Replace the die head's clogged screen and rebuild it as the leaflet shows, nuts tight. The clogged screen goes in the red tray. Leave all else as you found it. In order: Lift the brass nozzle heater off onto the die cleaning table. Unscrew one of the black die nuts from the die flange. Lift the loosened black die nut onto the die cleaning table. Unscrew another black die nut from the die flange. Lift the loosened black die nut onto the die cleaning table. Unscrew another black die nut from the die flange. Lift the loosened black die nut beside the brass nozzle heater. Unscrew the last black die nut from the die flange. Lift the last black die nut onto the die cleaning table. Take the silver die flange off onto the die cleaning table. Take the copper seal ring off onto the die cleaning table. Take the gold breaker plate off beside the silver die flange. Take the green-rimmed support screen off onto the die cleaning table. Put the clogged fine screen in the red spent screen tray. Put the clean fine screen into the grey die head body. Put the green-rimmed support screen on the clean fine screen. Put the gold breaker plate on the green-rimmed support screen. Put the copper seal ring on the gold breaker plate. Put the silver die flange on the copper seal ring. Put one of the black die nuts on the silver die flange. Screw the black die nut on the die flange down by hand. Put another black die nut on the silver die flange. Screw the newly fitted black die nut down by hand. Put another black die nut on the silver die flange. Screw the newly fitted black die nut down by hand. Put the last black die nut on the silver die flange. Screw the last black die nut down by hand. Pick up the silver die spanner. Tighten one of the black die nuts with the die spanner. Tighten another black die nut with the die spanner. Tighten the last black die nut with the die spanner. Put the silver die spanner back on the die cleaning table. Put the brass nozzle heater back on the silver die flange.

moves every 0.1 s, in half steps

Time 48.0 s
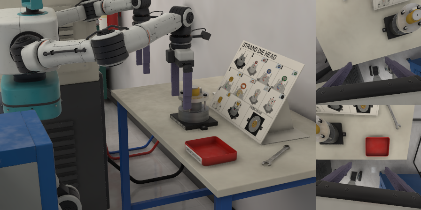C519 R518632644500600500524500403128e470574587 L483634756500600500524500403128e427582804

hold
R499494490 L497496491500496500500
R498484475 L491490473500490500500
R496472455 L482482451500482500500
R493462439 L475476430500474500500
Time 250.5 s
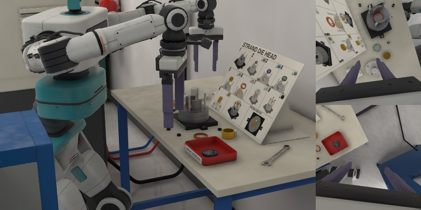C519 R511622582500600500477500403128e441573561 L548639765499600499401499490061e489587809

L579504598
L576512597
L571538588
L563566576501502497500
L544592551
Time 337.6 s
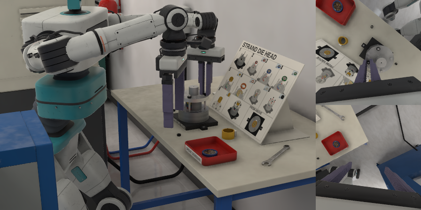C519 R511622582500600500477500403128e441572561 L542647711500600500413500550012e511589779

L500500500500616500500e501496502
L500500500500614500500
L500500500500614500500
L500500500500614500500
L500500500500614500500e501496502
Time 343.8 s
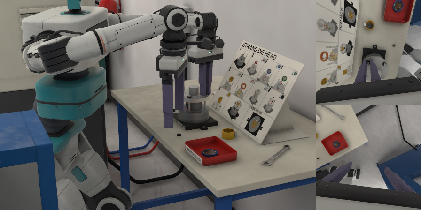C519 R511622582500600500477500403128e441572561 L542647711500600500415500448012e511589779

L500500500500614500500
L500500500500614500500
L500500500500614500500
L500500500499614498500e501496502
L500500500499614498500
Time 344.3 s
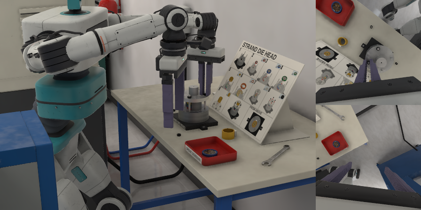C519 R511622582500600500477500403128e441572561 L542647711500600500414500552012e511589779

L500500500500614500500
L500500500500614500500
L500500500500614500500e501496502
L500500500500614500500
L500500500500612500500
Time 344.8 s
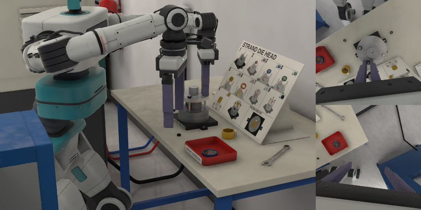C519 R511622582500600500477500403128e441572561 L542647711500600500507500600012e511589779

L500500500500612500500
L500500500500614500500e501496502
L500500500500606500500
L500500500500566500500
hold
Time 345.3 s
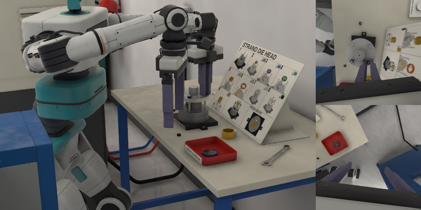C519 R511622582500600500477500403128e441572561 L542647711500600500584500554012e511589779

hold
hold
L500500500500500500510
L500500500500500500507
hold
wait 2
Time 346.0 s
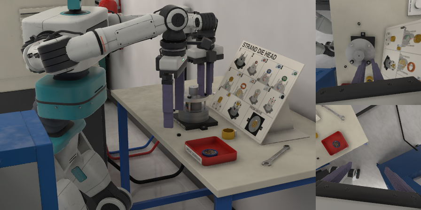C519 R511622582500600500477500403128e441572561 L542647711500600500585500553021e511589779

hold
L500500500500474500500
L500500500500428500500
L500500500500398500500
L500500500500388500500e499496504
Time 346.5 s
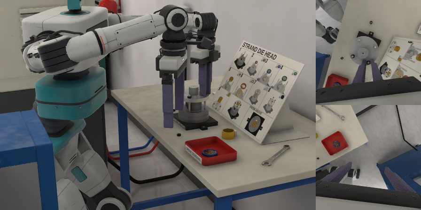C519 R511622582500600500477500403128e441572561 L542647711500600500552500586019e511590779

L500500500500386500500
L500500500500386500500
L500500500500386500500
L500500500500386500500e501496502
L500500500500386500500
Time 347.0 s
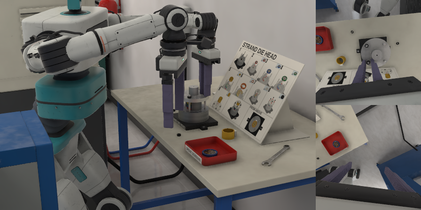C519 R511622582500600500477500403128e441572561 L542647711500600500448500585019e511589779

L500500500500386500500
L500500500502386499500
L500500500500386500500e502496499
L500500500500386500500
L500500500500386500500
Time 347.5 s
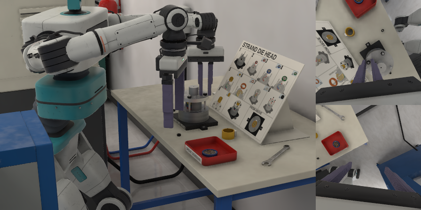C519 R511622582500600500477500403128e441572561 L542647711500600500400500493019e511589779

L500500500500386500500
L500500500500388500500e501496502
L500500500500388500500
L500500500500386500500
L500500500498386501500e502498499
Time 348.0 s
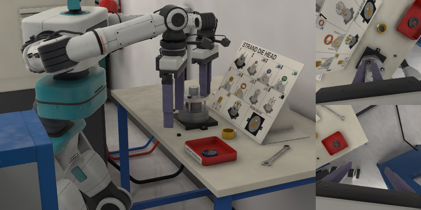C519 R511622582500600500477500403128e441572561 L542647711500600500460500408019e511589779

L500500500498386501500
L500500500500386500500
L500500500500386500500
L500500500500386500500e501496502
L500500500500386500500
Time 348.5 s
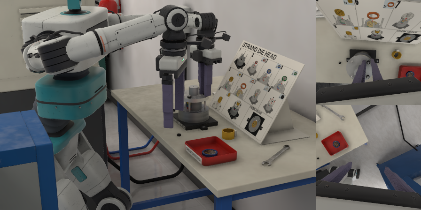C519 R511622582500600500477500403128e441572561 L542647711500600500563500422019e511589779

L500500500500412500500
L500500500498460501500
L500500500498490501500
hold
hold
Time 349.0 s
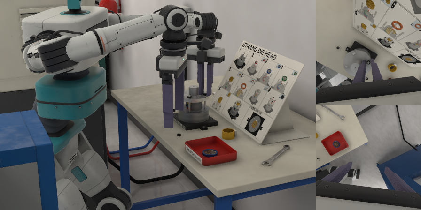C519 R511622582500600500477500403128e441572561 L542647711500600500589500454019e511589779

L500500500500502500481
hold
hold
hold
hold
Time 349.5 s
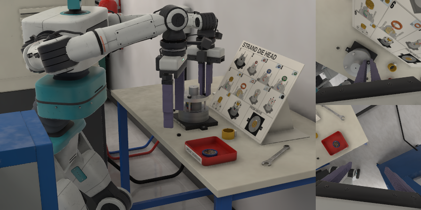C519 R511622582500600500477500403128e441572561 L542647711500600500588500453012e511589779

hold
L500500500500526500500
L500500500500572500500
L500500500502602499500e502496499
L500500500500612500500
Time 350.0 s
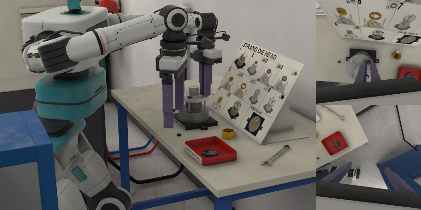C519 R511622582500600500477500403128e441572561 L542647711500600500548500413012e511589779

L500500500500614500500
L500500500500614500500e501498502
L500500500500614500500
L500500500500614500500
L500500500500614500500
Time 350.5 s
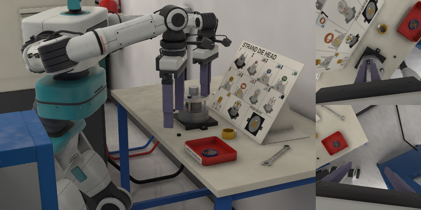C519 R511622582500600500477500403128e441572561 L542647711500600500444500417012e511589779

L500500500500614500500e501496502
L500500500500614500500
L500500500499612498500
L500500500499612498500
L500500500500614500500e501496502
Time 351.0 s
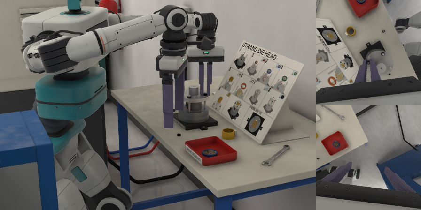C519 R511622582500600500477500403128e441572561 L542647711500600500401500510012e511589779

L500500500500614500500
L500500500500614500500
L500500500500614500500
L500500500500614500500e501496502
L500500500500614500500
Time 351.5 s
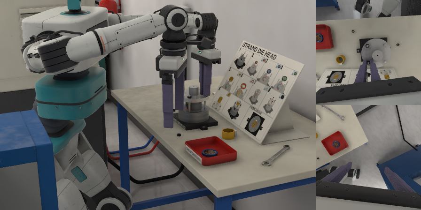C519 R511622582500600500477500403128e441572561 L542648711500600500463500593012e511589779

L500500500499614498500
L500500500499614498500
L500500500500614500500e501496502
L500500500500614500500
L500500500500614500500
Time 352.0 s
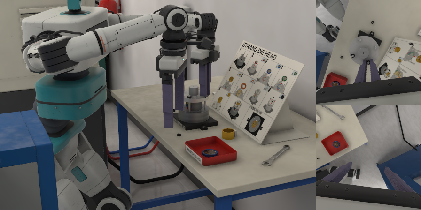C519 R511622582500600500477500403128e441572561 L542648711500600500566500575012e511589779

L500500500500588500500
L500500500500540500500
L500500500500510500500
hold
hold
L500500500500498500510
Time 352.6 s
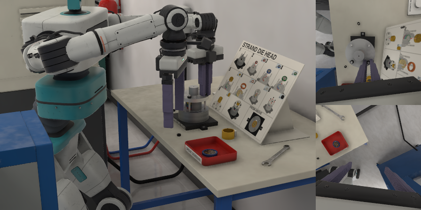C519 R511622582500600500477500403128e441572561 L542648711500600500585500553012e511589779

L500500500500498500507
L500500500500500500500
hold
hold
hold
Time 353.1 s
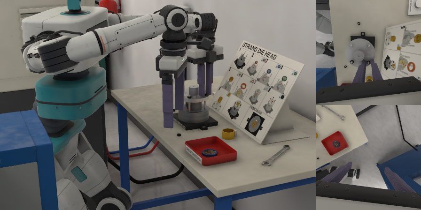C519 R511622582500600500477500403128e441572561 L542648711500600500585500553019e511590779

L500500500500474500500
L500500500500428500500e502492499
L500500500500396500500
L500500500500388500500
L500500500500386500500
